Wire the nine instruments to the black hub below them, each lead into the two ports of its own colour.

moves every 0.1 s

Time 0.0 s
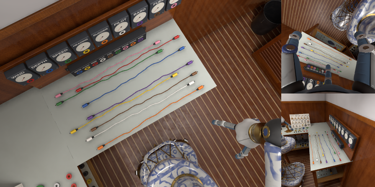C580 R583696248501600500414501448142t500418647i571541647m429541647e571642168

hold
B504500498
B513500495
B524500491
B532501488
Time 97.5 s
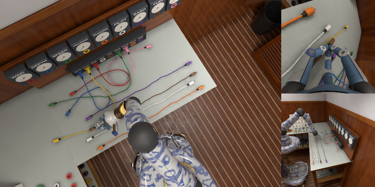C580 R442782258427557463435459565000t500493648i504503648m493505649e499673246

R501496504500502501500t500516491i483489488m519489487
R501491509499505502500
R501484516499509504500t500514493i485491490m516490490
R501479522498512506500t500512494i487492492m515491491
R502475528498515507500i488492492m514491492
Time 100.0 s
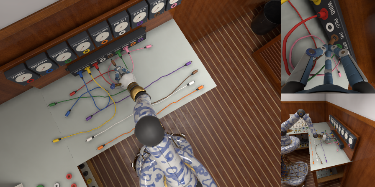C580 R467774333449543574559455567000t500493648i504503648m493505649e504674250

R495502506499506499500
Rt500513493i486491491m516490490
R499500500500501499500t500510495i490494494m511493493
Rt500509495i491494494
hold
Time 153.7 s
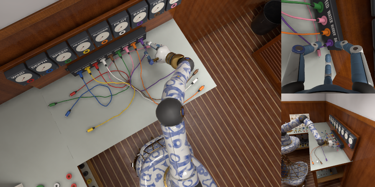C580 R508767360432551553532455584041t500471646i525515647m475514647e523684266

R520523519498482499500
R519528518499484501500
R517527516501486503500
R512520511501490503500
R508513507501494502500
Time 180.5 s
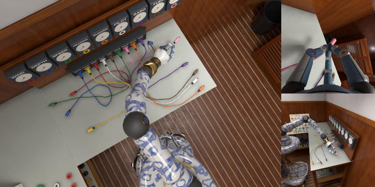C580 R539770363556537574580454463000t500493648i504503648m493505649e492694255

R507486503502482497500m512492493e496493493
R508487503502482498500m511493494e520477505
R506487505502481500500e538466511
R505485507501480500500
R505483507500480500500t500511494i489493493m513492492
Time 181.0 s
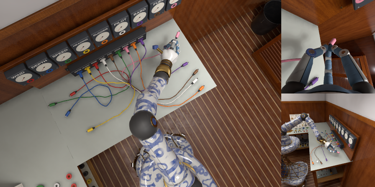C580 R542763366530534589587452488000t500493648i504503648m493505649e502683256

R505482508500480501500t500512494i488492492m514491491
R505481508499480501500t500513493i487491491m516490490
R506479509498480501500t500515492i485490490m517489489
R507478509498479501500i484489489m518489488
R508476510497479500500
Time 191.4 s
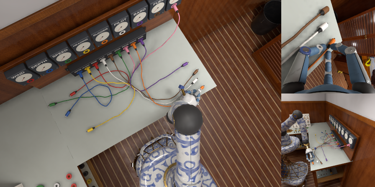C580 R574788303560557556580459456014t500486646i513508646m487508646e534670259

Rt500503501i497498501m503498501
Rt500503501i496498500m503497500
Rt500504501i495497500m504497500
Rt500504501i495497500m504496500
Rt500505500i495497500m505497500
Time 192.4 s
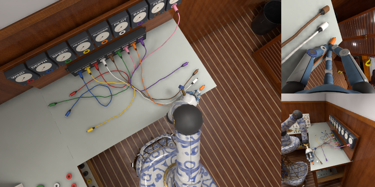C580 R574788302560557556580459456001t500494649i506504649m492508649e535671259

Rt500529479i467480469m536477469
R500499500t500525484i472483475m530480476
R500497500t500521487i477485481m525483481
R500493500t500517490i483488487m520486486
R500487500t500513494i488491492m515489491
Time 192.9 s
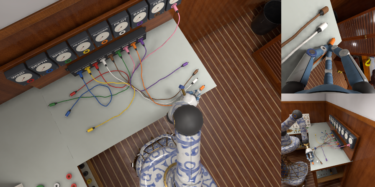C580 R574786302560557556580459456000t500494648i504504648m493506648e535669258

R500484500t500510495i491493494m512491493
R500488500
R500495500t500511494i490493493m513491492
Rt500512493i489492492m514490491
Rt500513493i487491491m515490490
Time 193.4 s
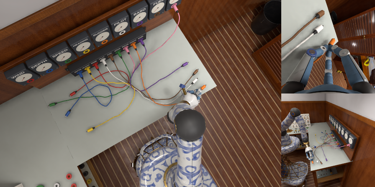C580 R574782302560557556580459456000t500494649i504504648m493505649e535665255

Rt500514493m516489490
R499500500500499500500t500515492i485490490m517488489
R494497501500498500500t500516492i484490489m518488488
R488494503500496500500t500517491i483489488m519487487
R476489506500492500500t500515492i485490490m517488489
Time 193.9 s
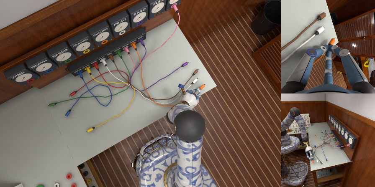C580 R572781303559557558581459458000t500494649i504504648m493506649e534664254

R466484509501488499500t500513493i487491491m516489490
R457480511501485499500t500512493i488492492m514490491
R453478512501484499500t500512494i489492493m514490492
R451477513502483499500t500511494i490493493m513491492
R451477513502483499500i490493494m512491493
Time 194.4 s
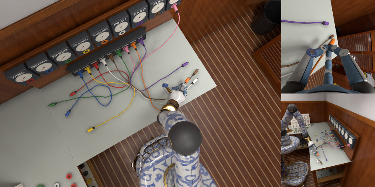C580 R549771309543555572588458479000t500493649i504503648m493505649e529657244

R451477513502483500500i490493493m513491492
R450477513502483500500t500511495i491494494m512492493
R451477513502483500500
R451477513501482499500t500510495
R451477513502482499500t500511495
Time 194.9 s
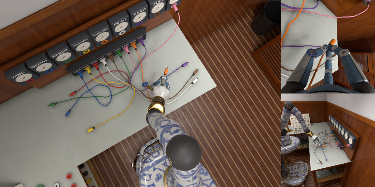C580 R526760316522553582591458503000t500494649i504504648m493505649e527651235

R451477514502483500500t500512494i489492493m514491492
R451477514502483501500t500513493i488492492m515490491
R451477513501483501500t500514493i486491491m516489490
R452477513502483500500t500515492i485490490m518488489
R451477514502482500500t500516491i484489488m519487487
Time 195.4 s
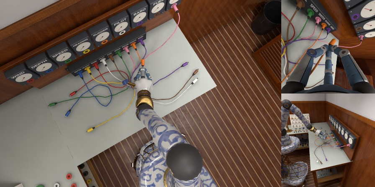C580 R497747324494550586585457531000t500494649i504504648m493505649e526649230

R451476514502482501500
R452477514502483501500
R454479515502483501500i484490489m519488487
R458483517501482501500
R467488518501483501500
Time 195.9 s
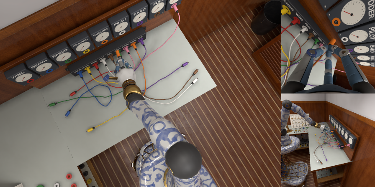C580 R471736331468547582572456554000t500494649i504503648m493505649e526650231

R476494518501486501500
R486498514501490501500
R493500510501493501500
Rt500514492i486491490m517489489
R500500502t500511494i490493493m513491492
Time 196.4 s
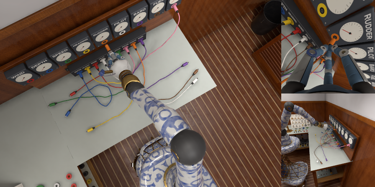C580 R464734337454546576563455564000t500494649i504503648m493505649e530653239

Rt500510495i492494495m511492493
hold
hold
hold
hold
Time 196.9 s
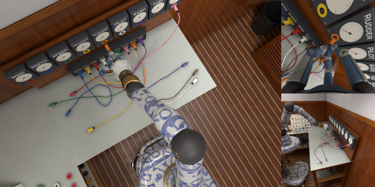C580 R464734337454546576563456564000t500493649i504503648m493505649e531653239

hold
hold
hold
hold
hold
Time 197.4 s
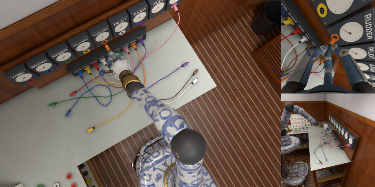C580 R464734338454546576563456564000t500493649i504503648m493505649e531653239

hold
R500500501499500499500
R499499503497500499500
R499499504497500499500
R499499504497500498500
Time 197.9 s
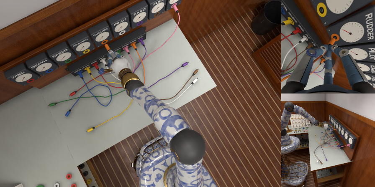C580 R464734339455548575562457565000t500493649i504503648m493505649e530653239

R499500503
R499499503
R499500503
R498500503
R498500503
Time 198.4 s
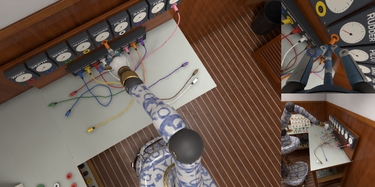C580 R463734340456550574561457566000t500493649i504503648m493505649e529654240

R498499503
Ri491494494m512492493
Rt500512494i489493493m513491492
Rt500513493i488492492m515490491
Rt500514492i487491491m516489489
R499500502501501501500t500516491i485490489m518488488
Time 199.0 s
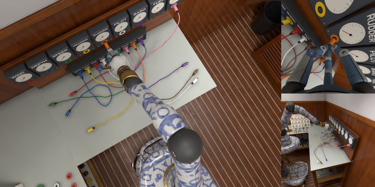C580 R463734341456550574561457566000t500493649i504503648m493505649e528654240

R499501502507501504500t500515492i486491490m517489489
R499503501514501508500t500511495i491494495m512492493
R499504502518501510500i491494494
R498504502519501510500t500512494i489493493m514491492
R497503503519501510500t500513493i488492492m515490491
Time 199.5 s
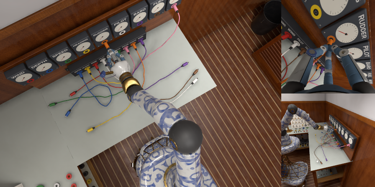C580 R463735341452524585569451553000t500493649i504503648m493505649e530658246

R497503504517501510500t500514493i487492492m516490490
R497502506512500507500t500515492i486491490m517489489
R496502507i485490490m518488489
R495500508t500516491i484490489m519488487
R494500510t500517491i483489488m520487487
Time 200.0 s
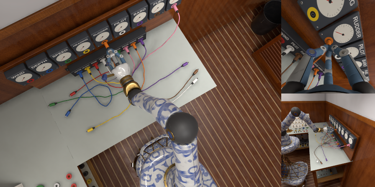C580 R462735342452509587573450546000t500494648i504503648m493505649e529665253

R494500511t500515492i486491490m517489489
R495500509
Rt500511495i491494494m512492493
R495499509
Rt500510495
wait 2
R497500506
R498500503
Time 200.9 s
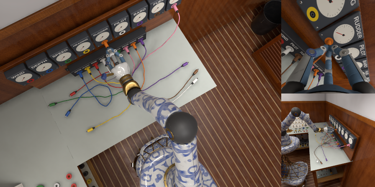C580 R462735342452509587573450546000t500494648i504504647m493505649e528665253

R499500501
R501499499
Rt500506496i495496496m507494495
R500500500t500497498i504501499m499499497
R500500500t500492498i509504499m494502498
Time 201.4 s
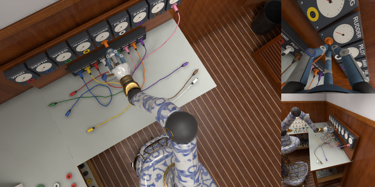C580 R462735342452509587573450546000t500492648i505504647m492505648e529665253

Rt500492498m494503498
Rt500493499i507503500m494502499
Rt500497500m496501500
Rm499500500
R500499499
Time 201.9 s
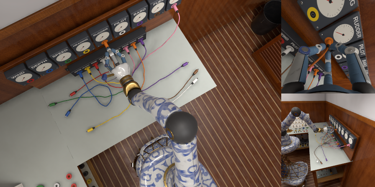C580 R462735342451509587573450546016t500484646i514507646m486508646e529665253

R501497497t500501500
R503494494
R505490488500499500500
R504488482500497500500
R500489473501494501500
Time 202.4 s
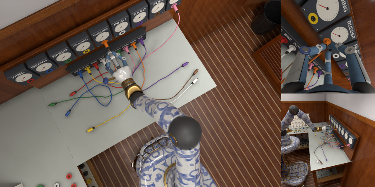C580 R463731335449509586572450548015t500484646i514507646m486508646e530661249

R493494467501490501500
R485500462501485501500
R478506460501482501500
R473513463501480501500
R470518469500480500500
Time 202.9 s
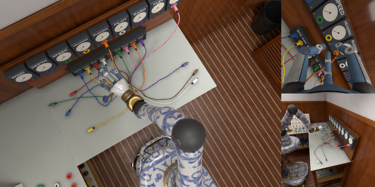C580 R453734316427506568557450565015t500484646i514507646m486508646e532659247

R466524475499479499500
R464528480499479498500
R462531484498479497500
R463531487497480496500
R464531487497481494500
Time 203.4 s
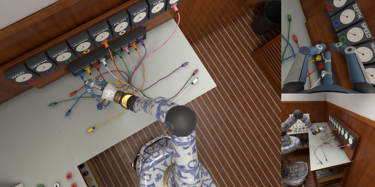C580 R434748306409512539528450582015t500484646i514507646m486508646e529670258

R464530487497481493500
R465529488498481491500
R466528489498482490500
R466527489498483489500
R467526490499484489500
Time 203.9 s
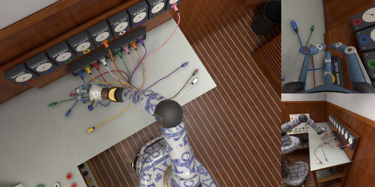C580 R415763299404528508493452587015t500484646i514507646m486508646e522682265

R468525492500484488500
R468524493500484487500
R468524493501485487500
R468523493502485487500
R471521494502487488500
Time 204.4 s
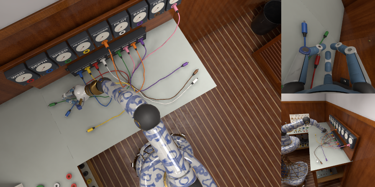C580 R399776295414548483459456580015t500484646i514507646m486508646e503695263

R475518495502489489500
R482513497502492492500
R488507498501495495500
R494503499501498498500
hold
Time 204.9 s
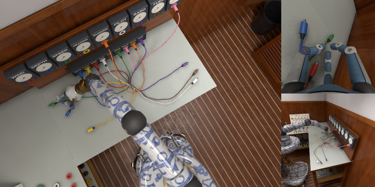C580 R392782293422557475446459574015t500484646i514507646m486508646e491706258

hold
hold
R494502497
R487505494500501500500
R484509493
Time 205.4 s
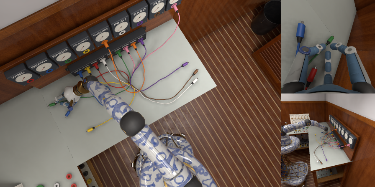C580 R389783292422557475447459574015t500484646i514507646m486508646e490707258

R485511495
R491511497
R496508498
hold
R500501500
hold
Rt500503501i496498501m503498501
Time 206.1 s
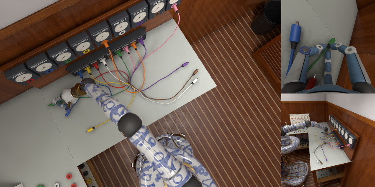C580 R386787290422557476447459574014t500485646i514507646m486508646e487712256

hold
Rt500504500i496498500m504498500
Rt500505500i494497499m505497499
Rt500505500i494497499m505497499
Rt500505500m505497500
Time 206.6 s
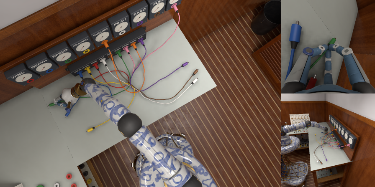C580 R386787291422557476447459574003t500491647i507504647m491506647e487713256

Rt500506500i495498500m505496500
Rt500507499i495497500m506496499
Rt500508498i494497499m503497498
Rt500511494i490493493m513492492
Rt500522487i476486481m526483481
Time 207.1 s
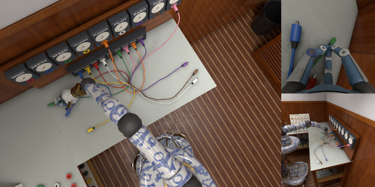C580 R386787291422557476447459574000t500493649i505504649m492507649e487713256

Rt500524485i474484478m530481477
R500498500t500520488i479486484m524485483
R500495500t500515492i484489489m519488488
R500489500t500511494i490492493m513491492
R500484500t500509496i492494495m511492494
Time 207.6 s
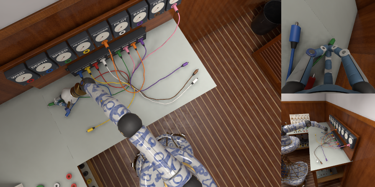C580 R386785291422557476447459574000t500494648i504504647m493505649e487711256

R500485500t500510495i491493494m512492493
R500492499t500511494i490493493m513492492
Rt500512494i489492493m514491491
Rt500513493i488492492m515490490
Rt500514493i487491491m516490490
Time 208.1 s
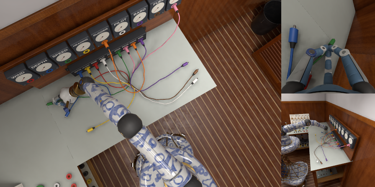C580 R385781290422557476447459574000t500494648i504504647m493505649e487708256

R502498501499501501500t500515492i486490490m517489489
R504496502499503502500i485490489m518489487
R508491504499506504500m518489488
R513485505499509506500t500513493i487491491m516490490
R518480506499512507500t500512493i488492492m515491491e529468512
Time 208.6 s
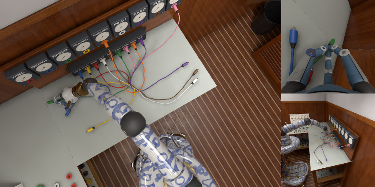C580 R388778292417553481455457579000t500494648i504504647m493505649e492701257

R521477507499515508500t500511494i489492493m513491492e537468514
R524475507499516509500i490493494e540470513
R525475506499516509500t500510495i491493494m512492493e539474510
R526475505499517509500i491494494e534474505
R526475504500517508500m511493493
